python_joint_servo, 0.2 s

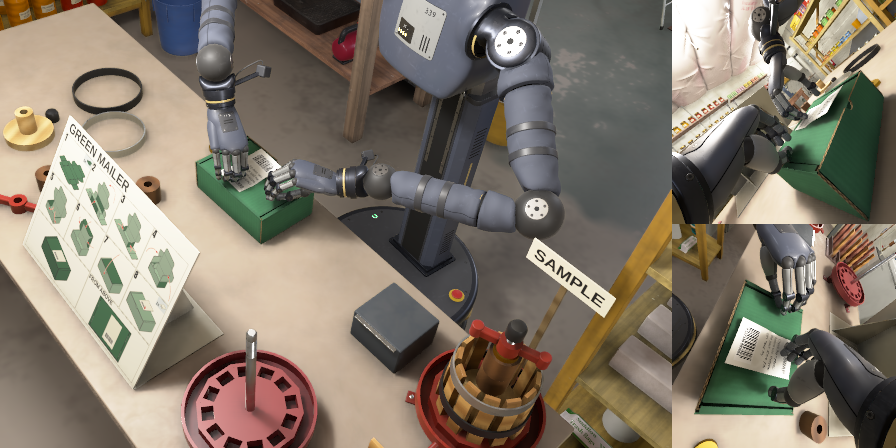R joints 77 31 -86 88 89 -62 -25, 544 -65 97, -1 -19 -98, 20 96 -18, 52, tips 15 14 125, 20 82 126, 4 80 126, -12 81 122, -27 82 109. L joints 42 52 -77 117 151 23 -102, 510 60 89, 55 -38 -74, -48 58 -65, 8, tips 15 -40 121, 21 -62 125, 4 -63 125, -12 -63 121, -28 -65 110. Torso joints 688. Base. Camera 1147 916 1140, -47 -50 -73, -79 61 10
right.servo_j([1.348, 0.547, -1.496, 1.534, 1.549, -1.089, -0.435])
right.gripper.move(0.052)
right.move_thumb(0.015, 0.014, 0.125)
right.move_index(0.020, 0.082, 0.126)
right.move_middle(0.004, 0.080, 0.126)
right.move_ring(-0.012, 0.081, 0.122)
right.move_little(-0.027, 0.082, 0.109)
left.servo_j([0.741, 0.905, -1.344, 2.039, 2.635, 0.395, -1.775])
left.gripper.move(0.008)
left.move_thumb(0.015, -0.040, 0.121)
left.move_index(0.021, -0.062, 0.125)
left.move_middle(0.004, -0.063, 0.125)
left.move_ring(-0.012, -0.063, 0.121)
left.move_little(-0.028, -0.065, 0.110)
torso.move(0.688)
base.move(0.000, 0.000, 0.000)

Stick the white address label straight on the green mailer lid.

right.servo_j([1.342, 0.534, -1.501, 1.503, 1.558, -1.103, -0.482])
right.gripper.move(0.053)
right.move_index(0.020, 0.084, 0.126)
right.move_middle(0.004, 0.081, 0.126)
right.move_ring(-0.012, 0.080, 0.122)
right.move_little(-0.028, 0.082, 0.109)
left.servo_j([0.735, 0.890, -1.343, 2.015, 2.625, 0.386, -1.771])
left.gripper.move(0.019)
left.move_thumb(0.015, -0.028, 0.125)
left.move_little(-0.028, -0.066, 0.110)
torso.move(0.687)
base.move(0.000, 0.000, -0.001)
